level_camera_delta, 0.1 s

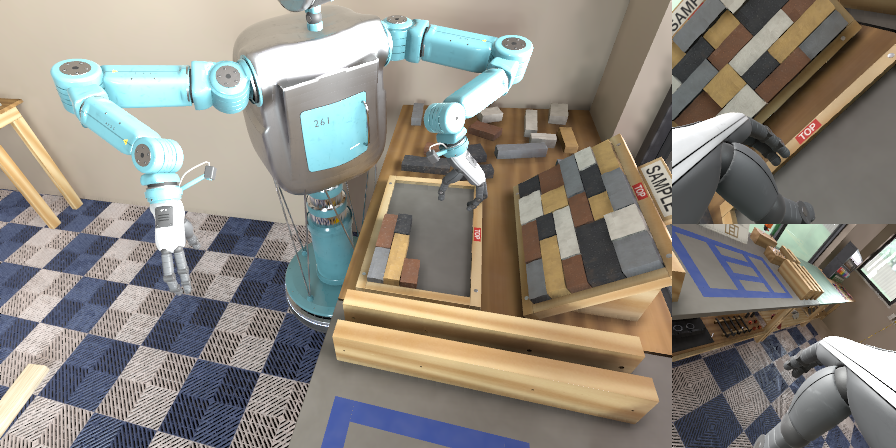R -350 551 519, 0 100 0, 7 0 -100, 96, tips 15 -12 123, 21 106 124, 4 106 125. L 243 638 761, -25 97 6, -92 -26 28, 58, tips 15 -10 124, 21 -83 125, 4 -84 125. Base. Camera 715, -7 67 74, 100 10 0

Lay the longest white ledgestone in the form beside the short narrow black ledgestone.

R500500500500500500500 L534500545501501497501t500501500i500500500m500500500 B500500500
